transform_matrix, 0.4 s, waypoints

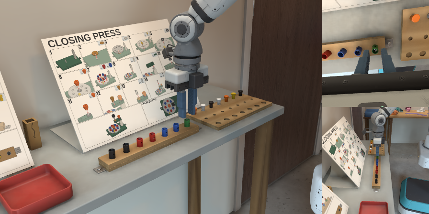R 464 327 56, 0 1 -100, 19 -98 -1, 24. Camera -276 777 424, 83 -42 -38, -46 -89 -3
matrix: 0.982 0.189 0.005 0.464 0.189 -0.982 0.007 0.327 0.006 -0.006 -1.000 0.056; gripper: 0.024

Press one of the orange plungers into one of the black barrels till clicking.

matrix: 0.969 -0.248 0.006 0.518 -0.248 -0.969 0.006 0.276 0.004 -0.008 -1.000 0.058
